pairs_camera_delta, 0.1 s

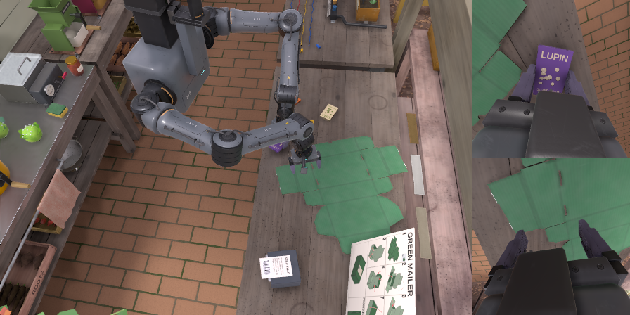R 288 39 1460, 22 50 83, 97 -20 -14, 94. L 202 -73 1636, -3 63 77, -72 -55 42, 54. Base. Camera 1408, -9 -53 -85

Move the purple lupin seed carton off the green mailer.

R: position x=+0 y=+0 z=+0 | L: position x=-2 y=-9 z=-14 rotation rx=+0.1 ry=+0.0 rz=+0.1 grip=-3 | base forward=+0 left=+0 turn_left=+0.0
